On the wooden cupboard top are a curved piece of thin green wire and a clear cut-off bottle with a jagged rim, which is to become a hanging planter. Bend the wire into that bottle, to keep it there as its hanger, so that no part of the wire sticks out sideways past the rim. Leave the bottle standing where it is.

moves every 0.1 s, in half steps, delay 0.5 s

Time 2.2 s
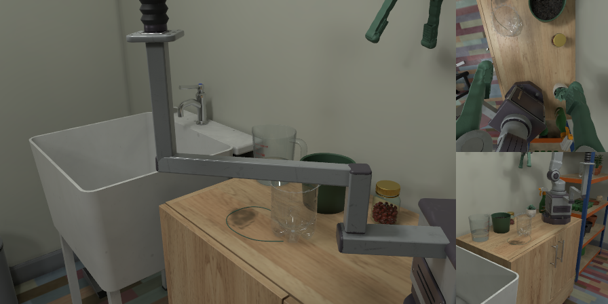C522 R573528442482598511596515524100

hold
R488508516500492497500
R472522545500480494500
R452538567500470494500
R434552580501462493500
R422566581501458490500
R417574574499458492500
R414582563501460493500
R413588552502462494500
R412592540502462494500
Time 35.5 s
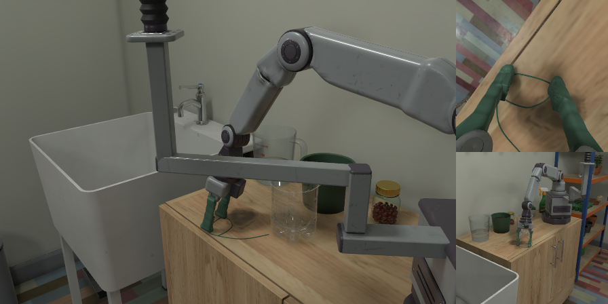C522 R487629465475596511542500591050

R492504501497428519497
R496504502496432517500
R497504500495444515493
R497504497498466509500
R498504499499486504496
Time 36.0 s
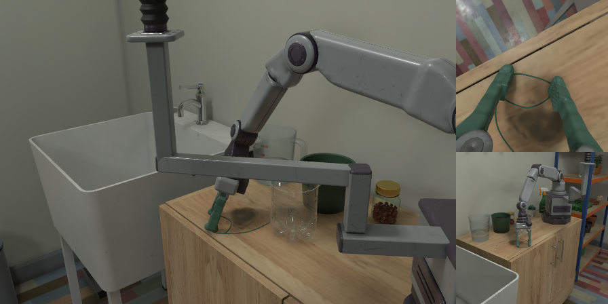C522 R486629465463593496491500600051

hold
R500504500500500500493
hold
R498504499
hold
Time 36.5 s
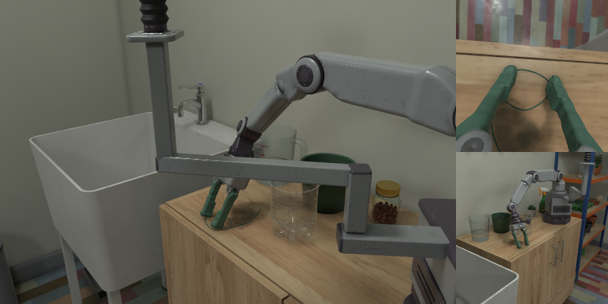C522 R485628465459589478453500588041

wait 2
R501504498502498501490
R503504500502498501490
R502504501500500500489
hold
R500502503502500501497
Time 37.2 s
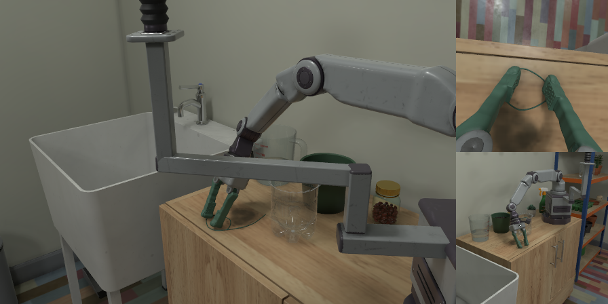C522 R485629465459589478453500588033

hold
hold
hold
R513502500510468485494
R524500497522434471500
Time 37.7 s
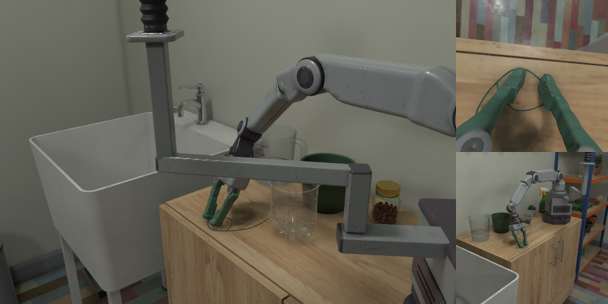C522 R485629465459588478453500588019

R525500495530418468500
R520502496534412473500
R514502496531406482500
R510500498528406489509
R506500500518420497500
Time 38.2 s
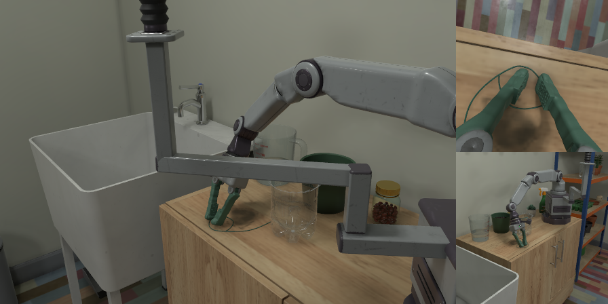C522 R488629465473593477434500575012

R501502498508438499519
R500500500503464500500
hold
hold
R500502500
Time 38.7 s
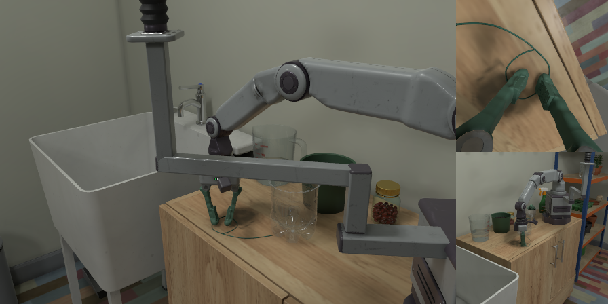C522 R492629464500600494400500495025

R493502502500504500500
R488502505500512500500
R482502508500530500500
R478502510500548500500
R483502507500570500500
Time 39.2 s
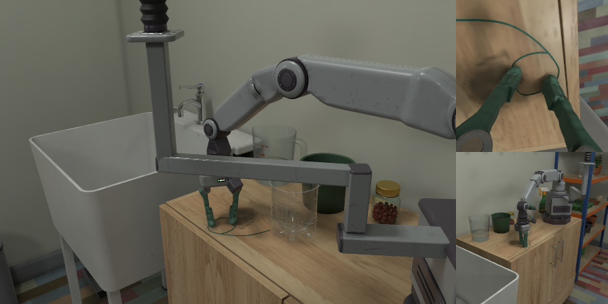C522 R491629464501600495401500485031

R493502505500586500500
R503502500502596501500
R511502496502600501500
R517502493500602500500
R521502491500602500500
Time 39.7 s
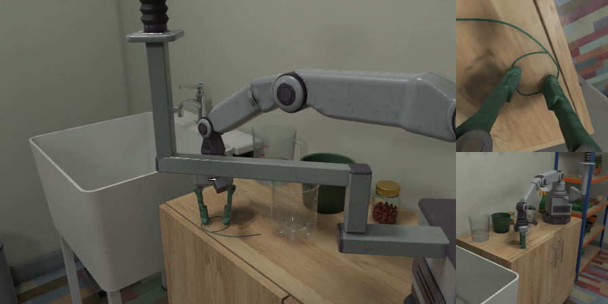C522 R487629466499600495404500529031

R522502490500602500500
R523502491500602500500
R522502493500596500500
R519502493500584500500
R514502493500566500500
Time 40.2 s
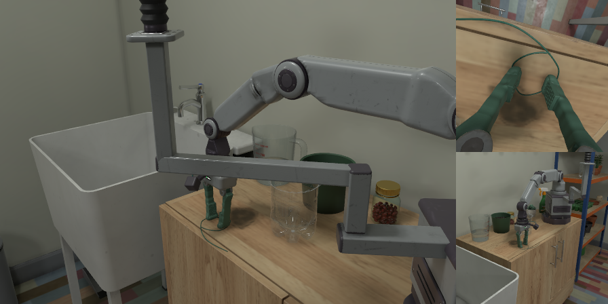C522 R490629465496600498458500591031

R508502497500548500500
R504502498500526500500
hold
hold
R504502495500500500500
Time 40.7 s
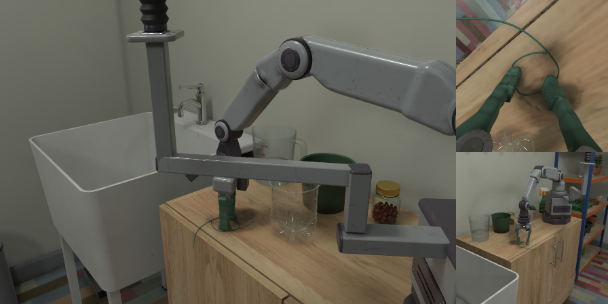C522 R496629463496600502541500591031

R509502489502500501495
R512502486
R510500485500496500490
R504490490500482500500
R490478494502462501540
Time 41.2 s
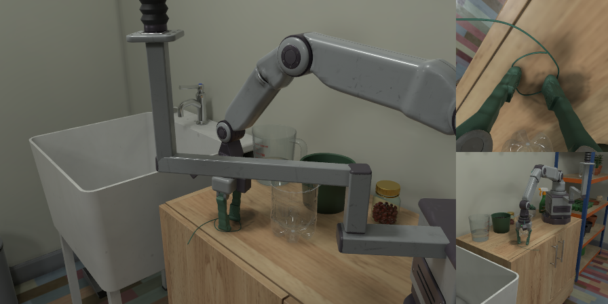C522 R496629462496600502548500588031

R446480483500428503540
R407490467499402504540
R402500463499400504525
R416508469499408504500
R437518478499420504500
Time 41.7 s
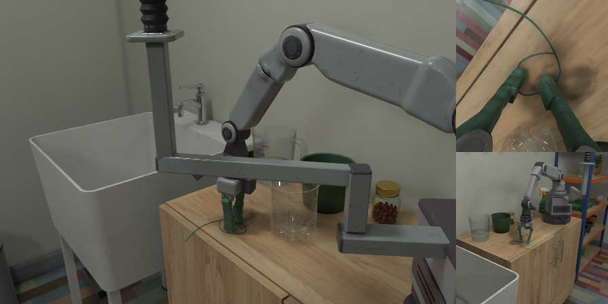C522 R497627459494600503536500593026

R468532488499434504500
R491536498500454503468
hold
R500506500500496500500
hold
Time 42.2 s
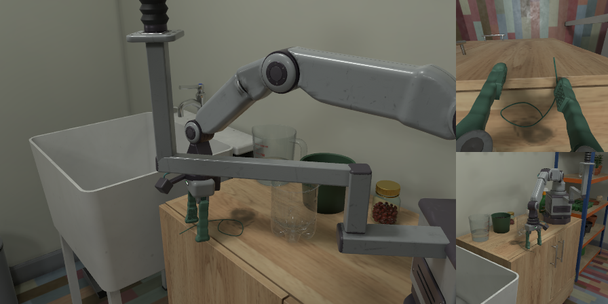C522 R475628451492600495453500588068

hold
hold
R500498503500500500478
hold
R500500500
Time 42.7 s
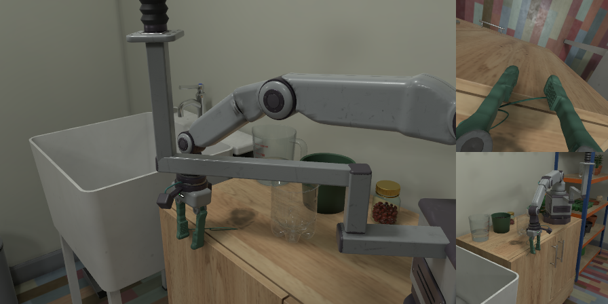C522 R474633451492599493435500576036

hold
hold
hold
R500500500500500500486
hold
hold
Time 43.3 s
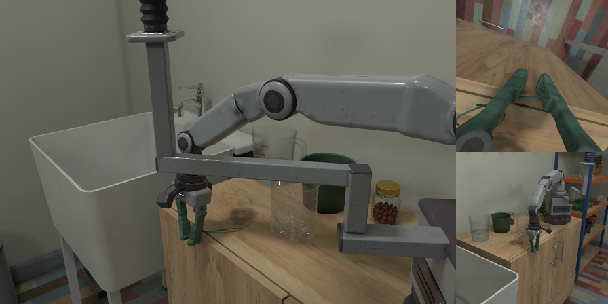C522 R474632451492599493436500576014

hold
hold
hold
hold
hold
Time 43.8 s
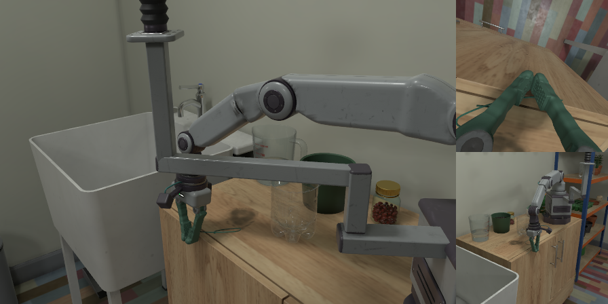C522 R474632451492599493436500576000

R495492493499498502500
R492480488499496502500
R499462492500490500500
R514452499500484500500
R543464505501480498500
R570484508503476497500
R581508507503474497500
R579528507503476497500
R557534504503484497500
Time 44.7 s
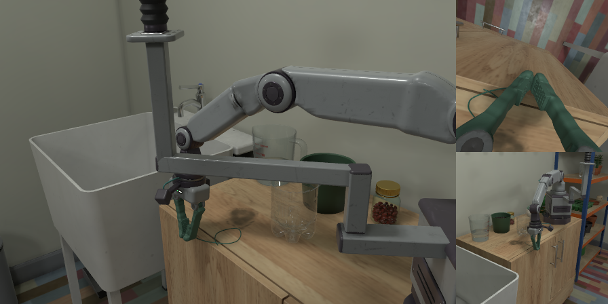C522 R474625449492599493430500572000

R530530502501492498500
R513518500498496499500
hold
hold
R500498497501480498500
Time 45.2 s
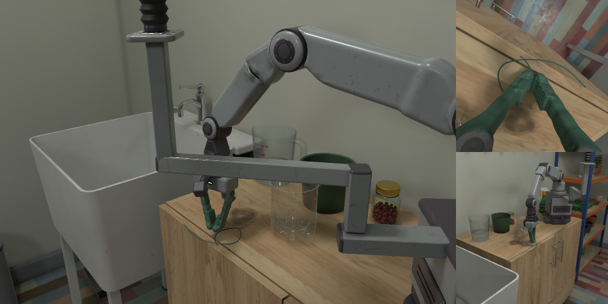C522 R492627451495600494418500557000

R501496496503458500519
R503496497502448501500
R503500497500450500528
R501500498500468500500
R501502498498492499500
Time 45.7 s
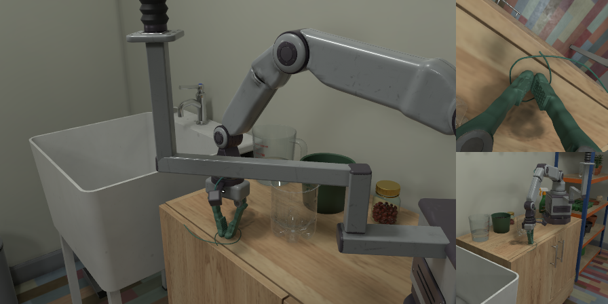C522 R495630451496600494415500553000

R497502503500514500500
R495502506500532500500
R491502513500550500500
R487502515500562500500
R486502519501568498500
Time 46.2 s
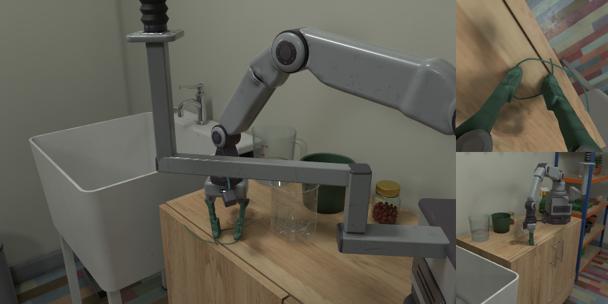C522 R495629450498600493402499518029

R486502519501570498500
R486502519500570500500
R486502519502570501500
R485502521502570501500
R483502520500570500500
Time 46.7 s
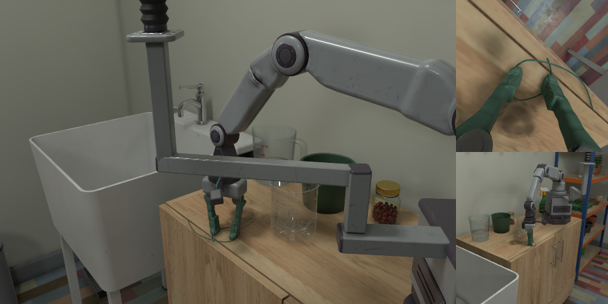C522 R492629453496600494420500560029

R480502520500570500500
R479502521502570501500
R480500520502568501500
R479500519502564501500
R481502516500554500500
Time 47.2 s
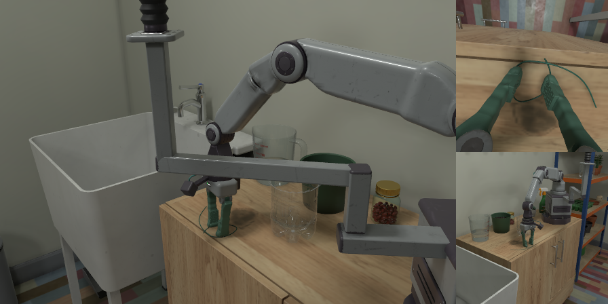C522 R488629458494600498467500594028

R487502512500542500492
R492500509502524501500
hold
hold
hold
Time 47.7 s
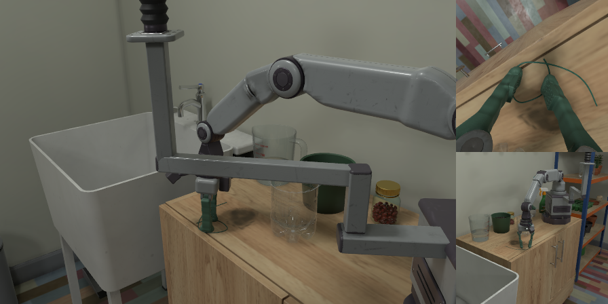C522 R483629463494600502528500596029

R500500500
hold
R500500500500500500503
R500500500500500500503
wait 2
R498492493502500507500
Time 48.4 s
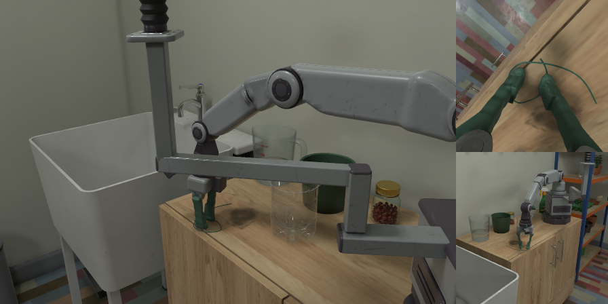C522 R482630465494600503542500591021

R495484485507500517493
R494484479510502525500
R494492474512502529500
R492496472511500528500
R493498478509500523500
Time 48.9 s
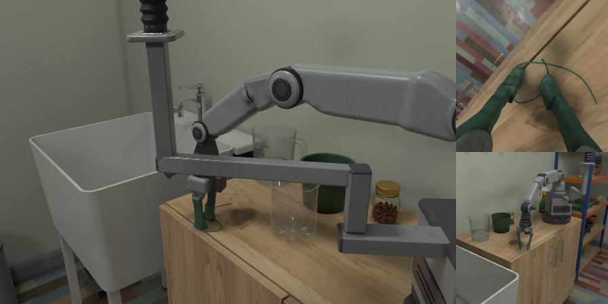C522 R482629464492600504542500591024

R498504490508502515500
R503512497
R500516497
R495512496
R491506492
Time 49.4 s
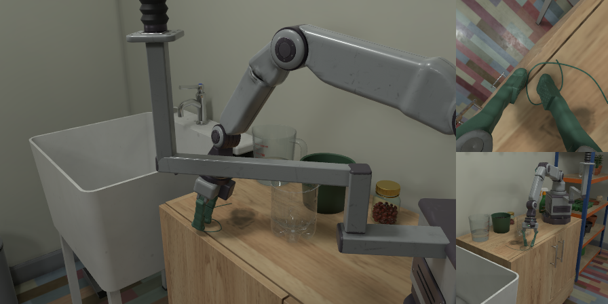C522 R480626458469594514543501590017

R488502490
R484504488
R482504487
R481506486
R479504487
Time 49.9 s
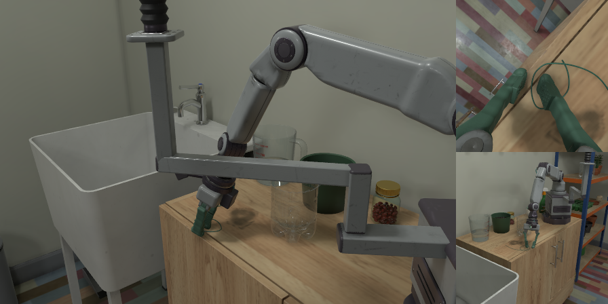C522 R480629457467593516544500590017

R482502487
R484504488
R486506488
R486508488
R488504492
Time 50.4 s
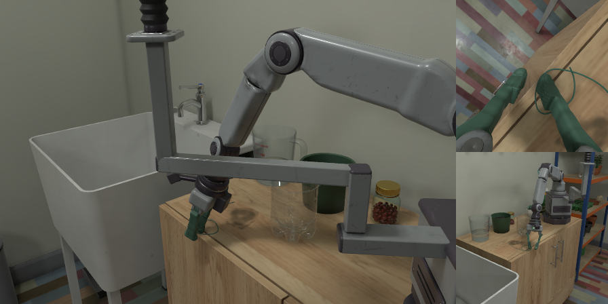C522 R476629453467593516544500590017

R490502494
R493500496
hold
R498500499
hold
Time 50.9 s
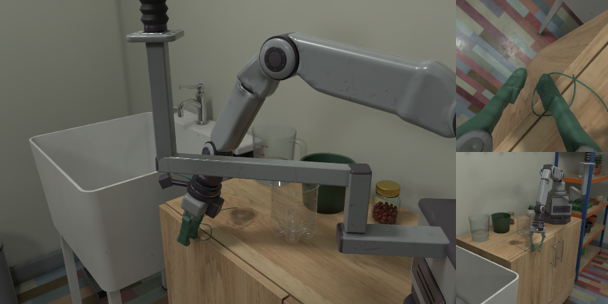C522 R472631450467593516544500590017

hold
R500500497
R497500495
R494500495
R495500496
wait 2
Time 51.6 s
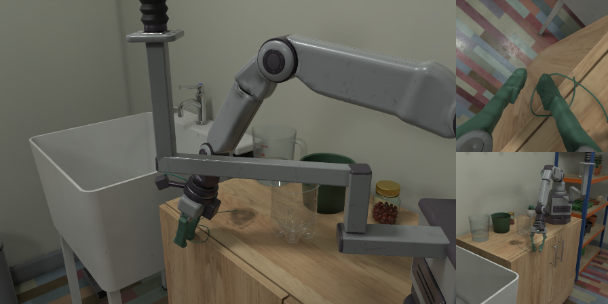C522 R471631450467593516544500590017

R502500504
R505500507
R508500509
R508498509
R505498507
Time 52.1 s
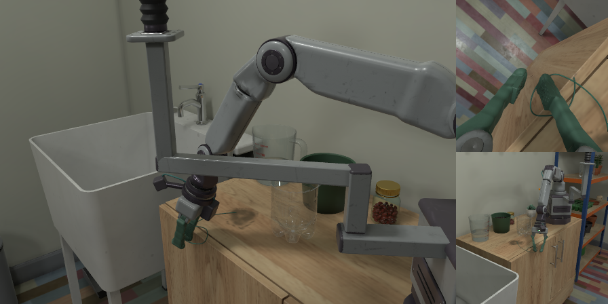C522 R470631449467593516544500590017

R503500503
hold
hold
R504500495502502501500
R507502492502504501500
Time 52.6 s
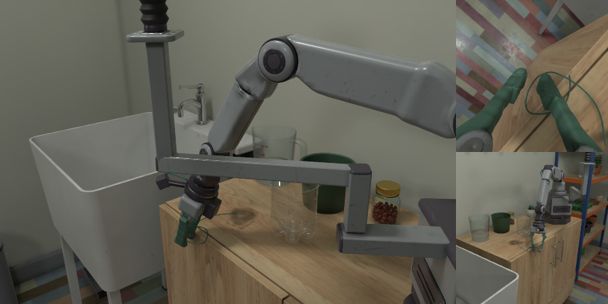C522 R471630451467593516544500590017

R504504495
R501508498
R500508500
R500506500
R500504500
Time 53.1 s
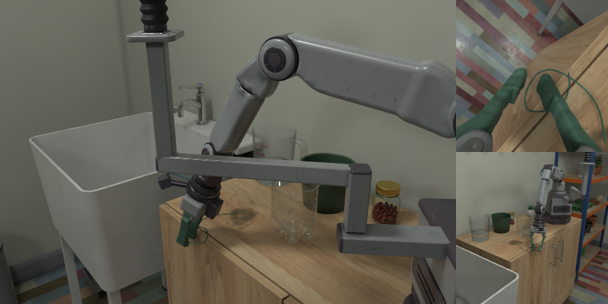C522 R473631450466593517545500589017

hold
hold
R500500500500500500483
hold
hold
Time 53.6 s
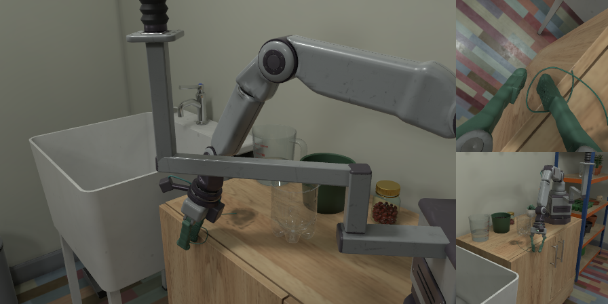C522 R473632450466593517546500589017

hold
hold
hold
hold
hold
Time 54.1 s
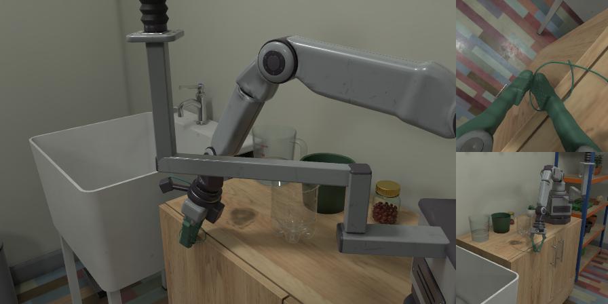C522 R473632450466593517546500589000

hold
R503482503
R506462505
R511440509500498500500
R517426514
R521416518500496500500
R523414520
R523424520500496500500
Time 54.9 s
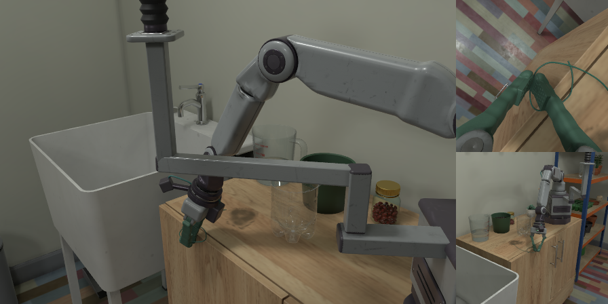C522 R473630450466593517545500589000

R521440518
R521454515498498499500
R519460514500498500500
R519456514500496500500
R524448512502496501500
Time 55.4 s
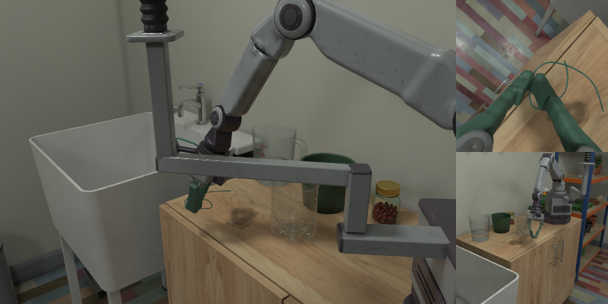C522 R478607455465592516543500590000

R528430511503496503500
R530416508502496504500
R530408502502496504500
R533408499503496505500
R542414494502496507500
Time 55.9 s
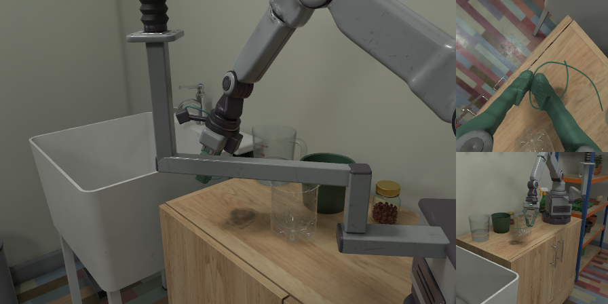C522 R483595459465592515540500592000

R553422490502496507500
R569436488503496508500
R581452486502496507500
R589470482502496507500
R592484482502496507500
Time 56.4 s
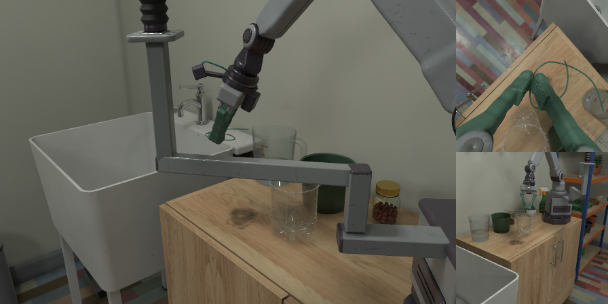C522 R492572460460590516537499593000

R591494483502496504500
R585500484500496503500
R569502488500496503500
R549504492
R527504497
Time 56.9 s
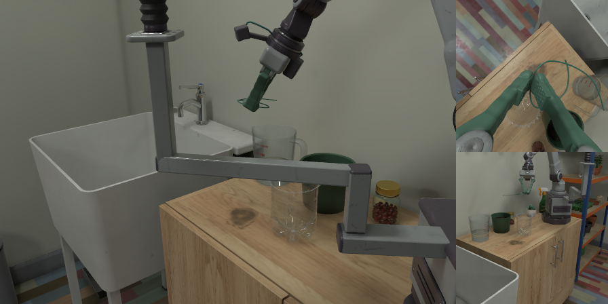C522 R516558455452586517533500594000

hold
hold
hold
R496502499491508508500
R490504499480518514500
